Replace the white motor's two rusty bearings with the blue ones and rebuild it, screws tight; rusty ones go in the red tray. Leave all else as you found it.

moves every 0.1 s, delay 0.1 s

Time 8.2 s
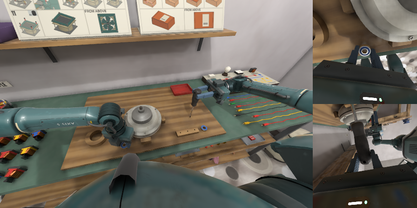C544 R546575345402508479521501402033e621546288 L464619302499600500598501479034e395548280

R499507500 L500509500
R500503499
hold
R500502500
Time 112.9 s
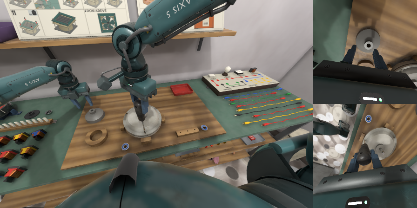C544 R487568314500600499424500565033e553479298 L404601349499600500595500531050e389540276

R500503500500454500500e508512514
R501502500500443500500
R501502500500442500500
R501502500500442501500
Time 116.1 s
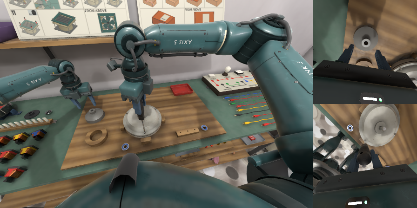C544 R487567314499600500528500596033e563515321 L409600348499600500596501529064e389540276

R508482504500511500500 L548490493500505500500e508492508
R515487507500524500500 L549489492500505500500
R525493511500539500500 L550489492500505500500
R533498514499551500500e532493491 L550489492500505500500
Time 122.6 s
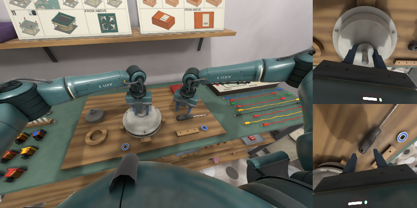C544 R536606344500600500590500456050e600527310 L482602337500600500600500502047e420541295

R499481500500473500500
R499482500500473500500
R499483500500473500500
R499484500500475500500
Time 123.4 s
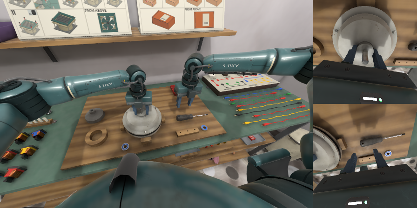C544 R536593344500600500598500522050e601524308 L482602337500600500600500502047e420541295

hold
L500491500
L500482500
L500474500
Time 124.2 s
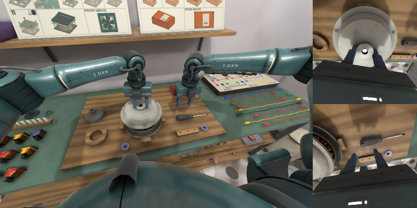C544 R536593344500600500598500521050e601524308 L482588337500600500600500502047e420535295

L499468500
L491474502
L480483503500499500500
L465493506500498500500
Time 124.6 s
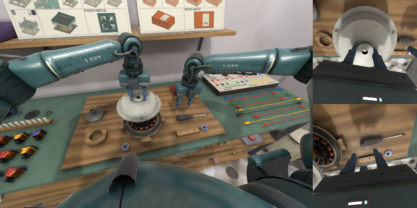C544 R535593344499600500598501521050e601524309 L480577338500600500600500502047e419528295

L453498508500498500500
L448502509500498500500
L448504509500498500500
L448507509500497501500e474502485
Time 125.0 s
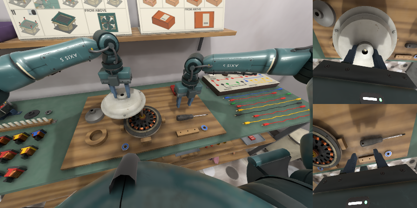C544 R536593344500600500598500521050e601524308 L460577341500600500600500505047e408529290

L448509509e476501484
L450513509500498500500
L451516509500498500500
L451518509500498500500
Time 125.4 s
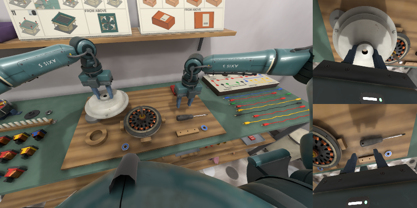C544 R536593344500600500598500521050e601524309 L438582345500600500600500508047e397531283

L451520509500498500500
L453520508501498500500
L456520508501498500500
L466519506500498501500
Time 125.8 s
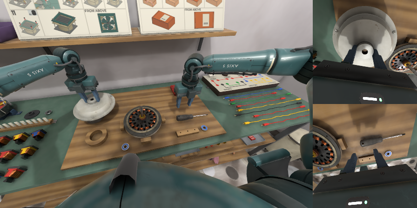C544 R536593344500600500598500521050e601524308 L417592348500600500599500511047e391535278

L479518504
L489518502
L495518501
L498518501
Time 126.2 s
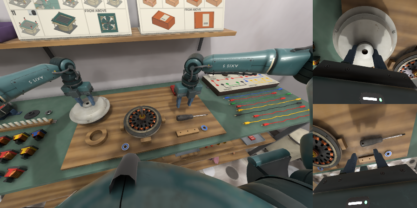C544 R536593344500600500598500521050e601524308 L408600350499600499599501512047e391539277

L500517500
L501516500
L501513500
L501507500
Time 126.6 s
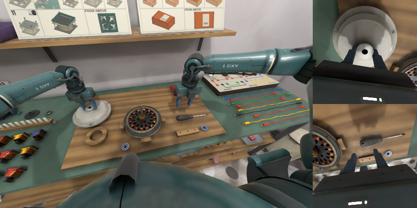C544 R536593344500600500598500521050e601524308 L408608350499600499599501512047e391543278

hold
hold
L500501499500500499517
hold
hold
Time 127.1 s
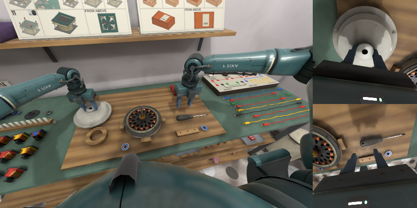C544 R536593344500600500598500521050e601524309 L408610350500600500599500512049e391544278

L500500500
hold
hold
L501495500
L502488500
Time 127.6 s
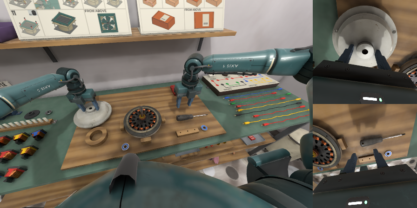C544 R536593344500600500598500521050e601524309 L408610350500600500599500512064e391544278

L510481498500500500480
L524477495500501500500
L538478493
L546483492500502500500
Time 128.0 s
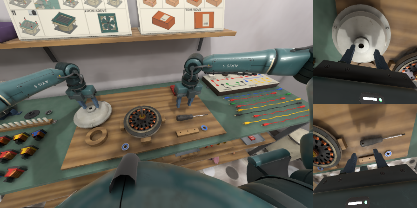C544 R536593344500600500598500521050e601524309 L413603349500600500599500511052e391541278

L551486491
L552487491500502500500
L552487490500503500500
L552487490
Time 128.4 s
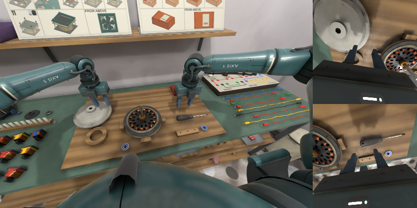C544 R536593344500600500598500521050e601524309 L434596346500600500600500509044e395538282

Re500500500 L552486491499502500500e522490516
L551486491499502500500
L551489490500502500500
L552491490500503500500
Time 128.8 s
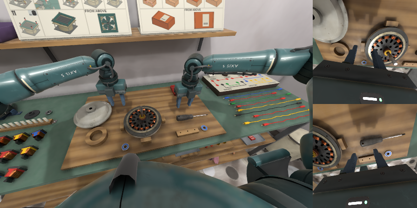C544 R536593344500600500598500521050e601524309 L457590342499600500600501506044e404535288

L549496491
L544504493500502500500
L533518495
L517533497
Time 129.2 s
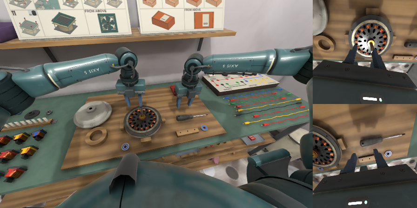C544 R536593344500600500598500521050e601524309 L478588338499600500600501502044e417534294

L506537499
L501530500
L500518500
L500507500
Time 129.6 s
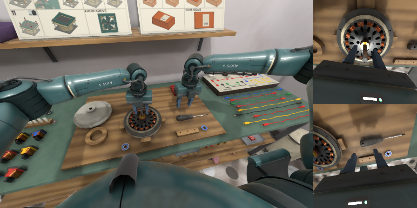C544 R536593344500600500598500521050e601524309 L482602337499600500600501502044e421541296

hold
hold
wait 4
L500504500
L500507500
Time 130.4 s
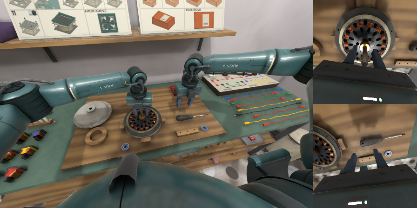C544 R536593344500600500598500521050e601524309 L482603337499600500600501502044e421542296

L500509500
L500508500
L500505500
hold
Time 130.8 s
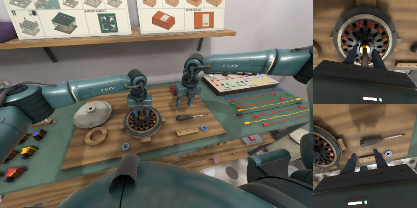C544 R536593344500600500598500521050e601524309 L482607337499600500600501502044e421544295

hold
L500500500500500500476
hold
hold
hold
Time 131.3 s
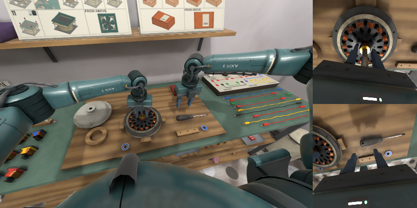C544 R536593344500600500598500521050e601524309 L482607337499600500600501502034e421544295

hold
hold
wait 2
L500492500
L500481500
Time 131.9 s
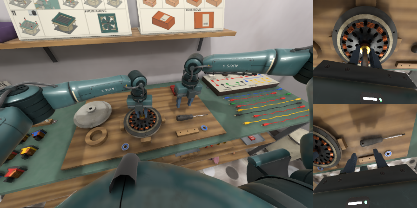C544 R536593344500600500598500521050e601524309 L482607337499600500600501502028e421544295

L500465500
R499500500500500500497 L499455500
R493499499 L497456499
R484498498 L493465497
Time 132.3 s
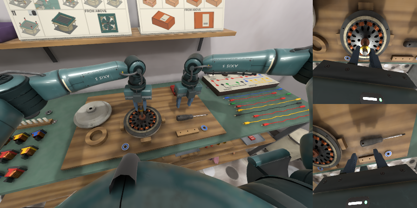C544 R535593344500600500598500521047e601524309 L482591337499600500600501502028e420537296

R470496497e477492513 L479479493
R458494495 L465493489
R452493494 L454501486
R450494494 L449502484
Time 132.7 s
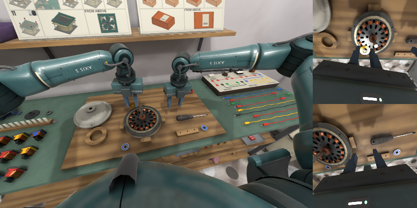C544 R521591342500600500598500521047e592521314 L471584333499600500600501502028e412532292

R450494494 L448502483
R450493494e455495512 L449502483
R450493494e454494509 L450502483
R451494494e455496506 L452502484
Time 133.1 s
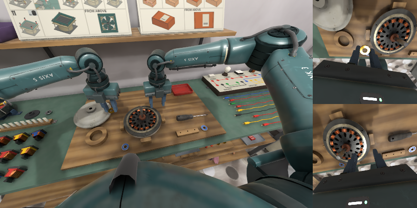C544 R499589339500600500598500521047e574519320 L449585326499600500600501502028e393533280

R459501495 L464502488
R469510497 L477501492
R483524499 L489500496
R493537499
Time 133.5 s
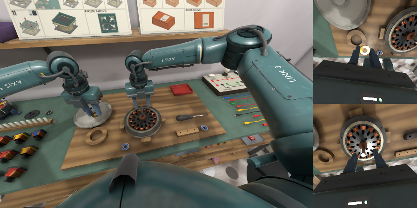C544 R483591337500600500598500521047e557520323 L435585321499600500600501502028e383534269

R499532500
R500522500
R500510500
R500503500
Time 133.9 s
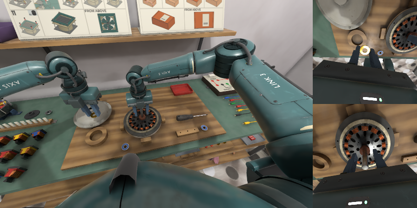C544 R482603337500600500598500521047e554526324 L435585321499600500600501502028e382534268

hold
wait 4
R501505500
R501511500
R500514500
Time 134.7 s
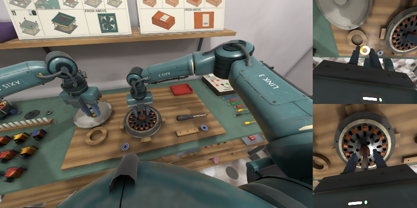C544 R482604337500600500598501521047e554527324 L435585321499600500600501502028e382534268

R500512499
R501507499
hold
R500500500
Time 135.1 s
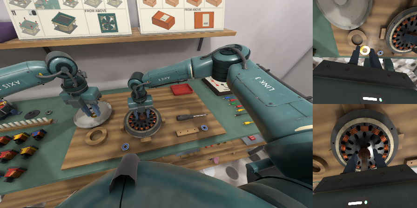C544 R482608337500600500598501521047e553530324 L435585321499600500600501502028e382534268

R499500500500500500476
hold
R500500500
hold
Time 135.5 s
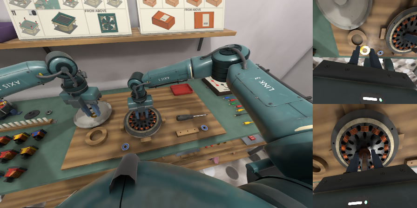C544 R482608337500600500598500521035e553530324 L435585321499600500600501502028e382534268

hold
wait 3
R500492500
R500482500
R500468501
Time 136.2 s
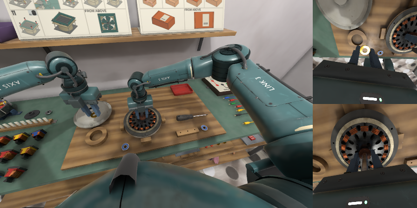C544 R482607337500600500598501521034e553529324 L435585321499600500600501502028e382534268

R500457500e504474496
R500452500
R502457501
R507472508500501500500
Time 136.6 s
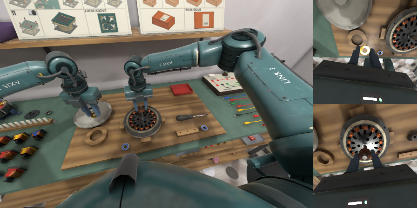C544 R482590337499600500598501521034e555520322 L435585321499600500600501502028e382534268

R514488516501501500500
R522502526503501500500
R530510535504502500500
R534515538504503501500
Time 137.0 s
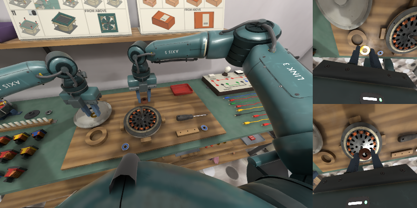C544 R488584343499600502598500520034e560517322 L435585321499600500600501502028e382534268

R534516538505503501500
R533516538505502500500
R533516538505502500500
R534517538505503501500
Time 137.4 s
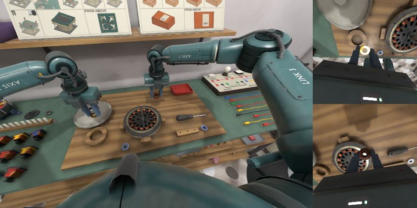C544 R502590360499600508599500516034e570522322 L435585321499600500600501502028e382534268

R534517538505503501500e512509499
R534516538504502500500
R533516538504502500500
R533516538505502501500
